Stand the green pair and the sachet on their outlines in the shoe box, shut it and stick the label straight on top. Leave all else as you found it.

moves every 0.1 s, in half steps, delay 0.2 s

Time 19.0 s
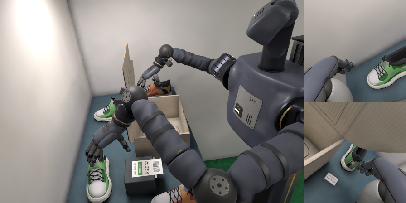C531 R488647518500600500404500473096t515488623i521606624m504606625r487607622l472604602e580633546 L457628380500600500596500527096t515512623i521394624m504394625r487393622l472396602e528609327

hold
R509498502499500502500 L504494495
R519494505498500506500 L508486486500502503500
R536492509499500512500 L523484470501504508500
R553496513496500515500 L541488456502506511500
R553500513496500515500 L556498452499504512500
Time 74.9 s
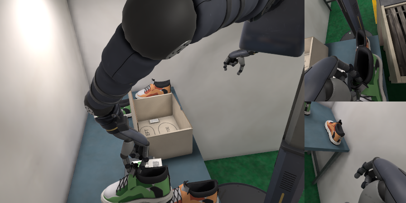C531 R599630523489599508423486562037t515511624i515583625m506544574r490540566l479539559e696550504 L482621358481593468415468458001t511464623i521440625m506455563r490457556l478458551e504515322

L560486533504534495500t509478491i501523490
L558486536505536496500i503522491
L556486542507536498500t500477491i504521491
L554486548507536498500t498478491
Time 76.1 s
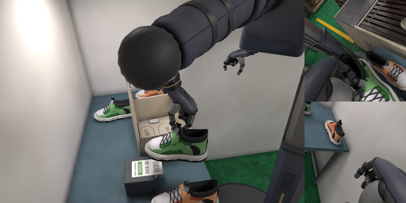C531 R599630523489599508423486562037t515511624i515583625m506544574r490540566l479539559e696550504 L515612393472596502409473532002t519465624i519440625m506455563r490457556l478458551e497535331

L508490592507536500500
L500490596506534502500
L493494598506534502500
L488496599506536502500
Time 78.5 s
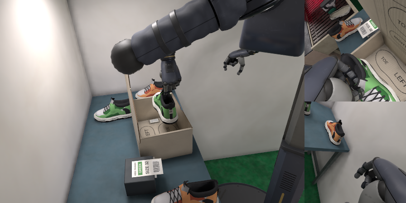C531 R599630523489599508423486562037t515511624i515583625m506544574r490540566l479539559e696550504 L507618456492595530485469594002t518465624i519440625m506455563r490457556l478458551e482553395

L507572498
L506572499
L506570499
L506564502
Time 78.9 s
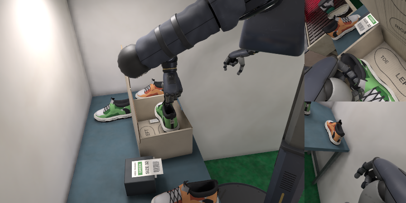C531 R599630523489599508423486562037t515511624i515583625m506544574r490540566l479539559e696550504 L508634456492596528486471595002t518465624i519440625m506455563r490457556l478458551e486559398

L504552501
L504540501
L503530500
L503522500
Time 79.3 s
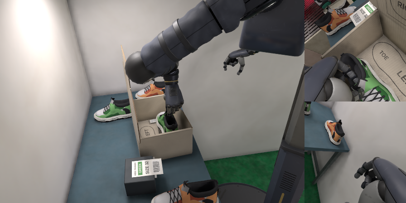C531 R599630523489599508423486562037t515511624i515583625m506544574r490540566l479539559e696550504 L509646456492596528486471595002t518465624i519440625m506455563r490457556l478458551e489564399

L501516498
L501510498t502484494i501520492
L500504500t501495498i500506498
Lt500501500i499499500
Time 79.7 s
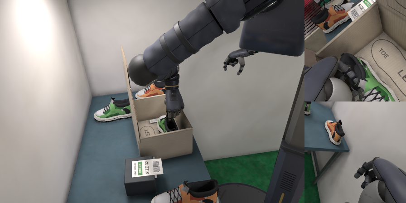C531 R599630523489599508423486562037t515511624i515583625m506544574r490540566l479539559e696550504 L510650456492596528486471595003t518465624i520440625m506455563r490457556l478458551e491566400

Lt500502500i498498500
Lt500503500i500497500
Lt500504500i500496500
Lt499508500i499493500m500501505r500502504l501502502
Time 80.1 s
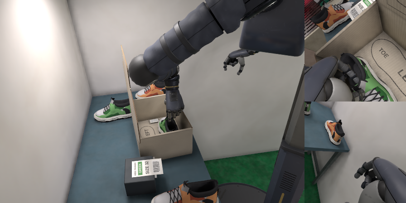C531 R599630523489599508423486562037t515511624i515583625m506544574r490540566l479539559e696550504 L510651456492596528486471595006t518468624i519438625m506455563r490457556l478458551e491566400

Lt498507501i497494500m500501506r500501504l500501503
Li497496500m500500506r500502507l501502506
Lt498502501m500500506l500501504
Lt499501500i499499500m500500505r500501505
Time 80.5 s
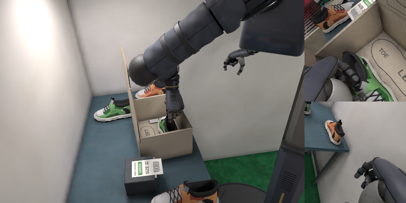C531 R599630523489599508423486562037t515511624i515583625m506544574r490540566l479539559e696550504 L510650456492596528486471595017t517476624i517431626m506456568r490459561l478460554e491566400

L500498500i499500500m500500504r500500502l500500502
Li499500500r500500502
L500496500t499500500m500500501
L500494500l501500501
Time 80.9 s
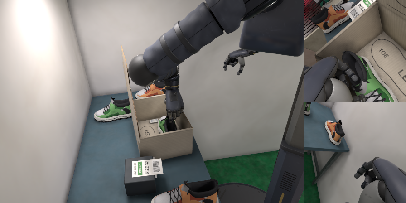C531 R599630523489599508423486562037t515511624i515583625m506544574r490540566l479539559e696550504 L510650456492596528486471595019t516477625i515430626m506456574r490460565l478461558e491566400

L500494500
L500496500l501500501
hold
hold
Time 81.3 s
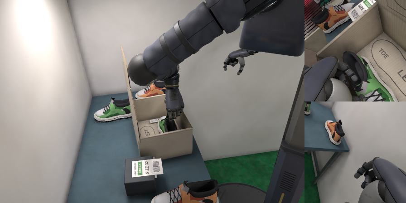C531 R599630523489599508423486562037t515511624i515583625m506544574r490540566l479539559e696550504 L510649456492596528486471595019t515476625i515430626m506456574r490460566l479461559e491566400

hold
L500502500
L499506502
L496512505
L495514506
L496512505
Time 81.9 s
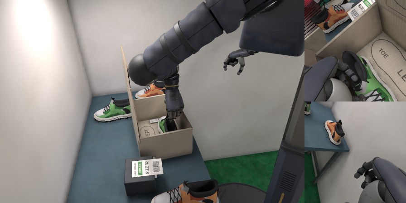C531 R599630523489599508423486562037t515511624i515583625m506544574r490540566l479539559e696550504 L509651457492596528486471595019t515476625i515430626m506456574r490460566l479461559e491566400

L498508503
hold
hold
Lt500495500i500505500
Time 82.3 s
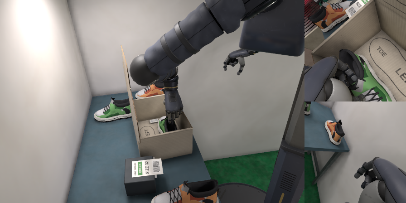C531 R599630523489599508423486562037t515511624i515583625m506544574r490540566l479539559e696550504 L509652458492596528486471595019t515476625i515430626m506456574r490460566l479461559e492567401

Lt500494500i500506500
Li500506500
Lt500495500i500501500
Lt500496500
Lt500495500
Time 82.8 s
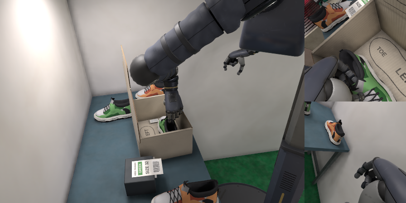C531 R599630523489599508423486562037t515511624i515583625m506544574r490540566l479539559e696550504 L509652458492596528486471595010t515471625i515435626m507456574r490460566l479461559e492567401

Lt500495500
Lt500495500
Lt501494498i501508498
Lt501485494i502518494m500500497r500500497l500500498
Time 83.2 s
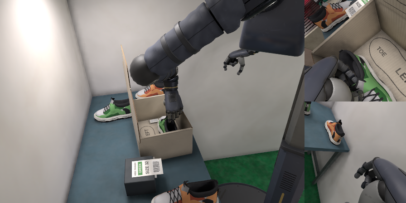C531 R599630523489599508423486562037t515511624i515583625m506544574r490540566l479539559e696550504 L509652458492596528486471595006t515466625i515434626m506456574r490460566l479461559e492567401

Lt502477490i504526490
Lm500500497r500500497l501500497
L500500500t503477490m500500497r500500497
Lm500500497l501500498
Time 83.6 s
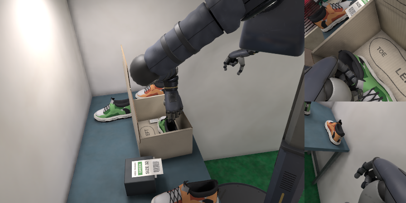C531 R599630523489599508423486562037t515511624i515583625m506544574r490540566l479539559e696550504 L509652458492596528486471595003t515464624i515437625m507456571r490460563l479461557e492567401

Lm500500497r500500497l500500498
Li504524491m500500497l500500498
Lm500500497r500499497l500500498
hold
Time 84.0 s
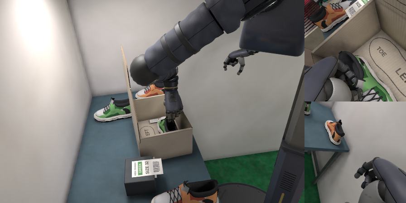C531 R599630523489599508423486562037t515511624i515583625m506544574r490540566l479539559e696550504 L509652458492596528486471595002t515463624i515437625m507456567r490460560l479460554e492567402

L500496500m500500497r500499498l500499498
L500492500
L500484497
L501480496500498500500t502478491m500499499r500499499l500499499
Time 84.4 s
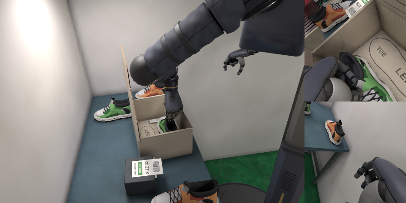C531 R599630523489599508423486562037t515511624i515583625m506544574r490540566l479539559e696550504 L509652458492596528486471595002t515463624i515437625m507456564r490459558l478460552e491567401

L502480494500496500500
L503484492500496500500
L505490494500496500500r500499499
L504494495500496500500
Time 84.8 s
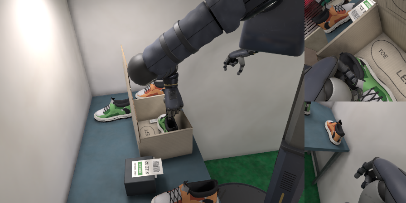C531 R599630523489599508423486562037t515511624i515583625m506544574r490540566l479539559e696550504 L509648456491596528484471594002t515463624i515437625m507455563r490458557l478459551e490565400

hold
hold
hold
L501502498
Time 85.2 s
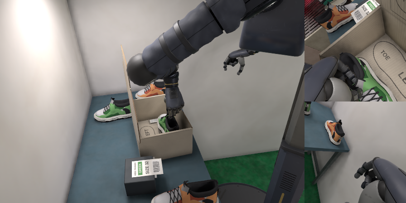C531 R599630523489599508423486562037t515511624i515583625m506544574r490540566l479539559e696550504 L509647456491596528482471594002t515463624i515437625m507455563r490458556l478459551e490565399

L501506498
L500510500
L500514500500498500500
L501516498
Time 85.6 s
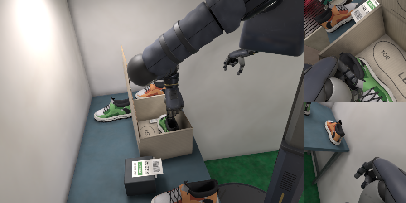C531 R599630523489599508423486562037t515511624i515583625m506544574r490540566l479539559e696550504 L509649456490596528482471594002t515463624i515437625m507455563r490458556l478459551e490566399

L501514498
L500510500
L500508500t501484494i503518494
Lt500494498i501506498
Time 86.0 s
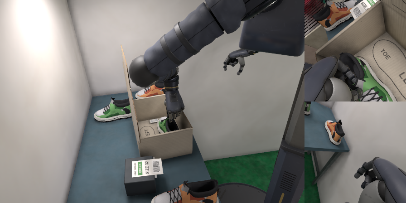C531 R599630523489599508423486562037t515511624i515583625m506544574r490540566l479539559e696550504 L509652456490596528481471594002t515463624i515437625m507455563r490458556l478459551e491567400

Lt500501500i500499500
Lt500502500i500498500
Lt500503500i500497500
Lt500503500i500496500
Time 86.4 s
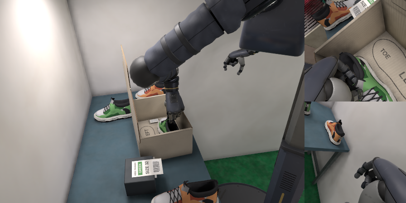C531 R599630523489599508423486562037t515511624i515583625m506544574r490540566l479539559e696550504 L510652456490596528481471594005t515465624i515435625m507455563r490458556l478459551e492567400

Lt500510500i500493500m500501505r500500503l500500503
Li500496500m500501506r500501504l500501503
Lm499500506r500502507l501502506
Lm499500506l500501503
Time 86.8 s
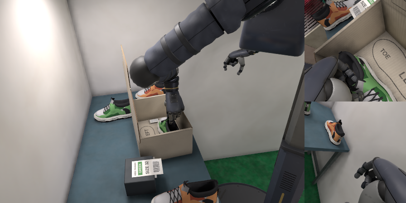C531 R599630523489599508423486562037t515511624i515583625m506544574r490540566l479539559e696550504 L509652456490596528481471594016t515474624i515429625m507456567r490458559l478459553e492567400

Lm500500502r500500503l500500503
L500498500m500500502r500500502l500500502
L500496500m500500502r500500502
L500496500
